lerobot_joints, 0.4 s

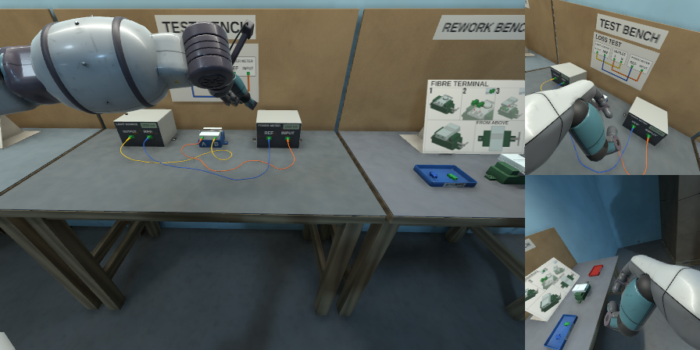R joints 147 78 -97 125 -133 75 -47, 758 -402 284, 70 33 -64, 43 -90 0, 9, tips 24 37 133, 26 79 135, 9 54 92. L joints 151 71 -103 122 -132 84 -41, 779 397 254, 67 -22 -71, -30 -95 1, 8, tips 24 -38 134, 26 -79 136, 9 -54 93. Torso joints 281. Base. Camera 254 43 447, 71 40 -58, 49 -87 0
{"right_j1.pos": 147.5, "right_j2.pos": 78.3, "right_j3.pos": -96.7, "right_j4.pos": 125.2, "right_j5.pos": -133.2, "right_j6.pos": 75.2, "right_j7.pos": -46.7, "right_grip.pos": 8, "right_thumb_x.pos": 23.8, "right_thumb_y.pos": 37.2, "right_thumb_z.pos": 133.5, "right_index_x.pos": 26.3, "right_index_y.pos": 79.1, "right_index_z.pos": 135.1, "right_middle_x.pos": 8.5, "right_middle_y.pos": 54.0, "right_middle_z.pos": 92.5, "left_j1.pos": 150.5, "left_j2.pos": 71.2, "left_j3.pos": -103.2, "left_j4.pos": 121.7, "left_j5.pos": -132.1, "left_j6.pos": 83.8, "left_j7.pos": -40.6, "left_grip.pos": 7, "left_thumb_x.pos": 24.2, "left_thumb_y.pos": -37.9, "left_thumb_z.pos": 133.6, "left_index_x.pos": 26.2, "left_index_y.pos": -79.3, "left_index_z.pos": 135.6, "left_middle_x.pos": 8.9, "left_middle_y.pos": -53.9, "left_middle_z.pos": 92.6, "t1.pos": 281.0, "forward.pos": 0.0, "left.pos": 0.0, "turn_left.pos": 0.0}

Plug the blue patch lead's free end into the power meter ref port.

{"right_j1.pos": 147.5, "right_j2.pos": 78.2, "right_j3.pos": -96.8, "right_j4.pos": 125.1, "right_j5.pos": -133.2, "right_j6.pos": 75.2, "right_j7.pos": -46.7, "right_grip.pos": 8, "right_thumb_x.pos": 23.9, "right_thumb_y.pos": 36.8, "right_thumb_z.pos": 133.5, "right_index_x.pos": 26.3, "right_index_y.pos": 79.1, "right_index_z.pos": 135.1, "right_middle_x.pos": 8.5, "right_middle_y.pos": 53.8, "right_middle_z.pos": 92.1, "left_j1.pos": 149.1, "left_j2.pos": 77.8, "left_j3.pos": -99.1, "left_j4.pos": 125.5, "left_j5.pos": -132.9, "left_j6.pos": 75.6, "left_j7.pos": -46.1, "left_grip.pos": 7, "left_thumb_x.pos": 24.2, "left_thumb_y.pos": -37.7, "left_thumb_z.pos": 133.7, "left_index_x.pos": 26.2, "left_index_y.pos": -79.4, "left_index_z.pos": 135.7, "left_middle_x.pos": 8.9, "left_middle_y.pos": -54.1, "left_middle_z.pos": 92.2, "t1.pos": 280.7, "forward.pos": 0.0, "left.pos": 0.0, "turn_left.pos": 0.0}
